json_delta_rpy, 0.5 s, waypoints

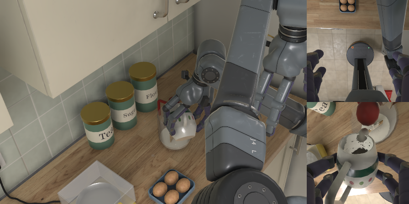R 750 23 180, 21 25 -94, -38 -87 -32, 73, tips 22 -47 175, 22 46 175, -22 46 176, -22 -47 175. L 431 64 472, 0 0 -100, 0 -100 0, 151, tips 22 88 176, 22 -88 176, -22 -88 176, -22 88 176. Camera 169 735 1093, 53 -53 -66, -75 -66 -7

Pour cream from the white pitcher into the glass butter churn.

{"right": {"position": {"x": -1.5, "y": 0.1, "z": 0.8}, "rotation": {"roll": -0.6, "pitch": -1.2, "yaw": 0.2}, "grip": 0.39, "thumb": {"thumb_x": -0.2, "thumb_y": 23.8, "thumb_z": -4.9}, "index": {"index_x": 0.0, "index_y": -34.1, "index_z": -8.0}, "middle": {"middle_x": 0.0, "middle_y": -34.0, "middle_z": -8.0}, "ring": {"ring_x": 0.0, "ring_y": 33.7, "ring_z": -7.9}}, "left": {"position": {"x": -0.1, "y": -0.3, "z": 0.1}, "rotation": {"roll": 0.0, "pitch": -0.1, "yaw": 0.0}}}
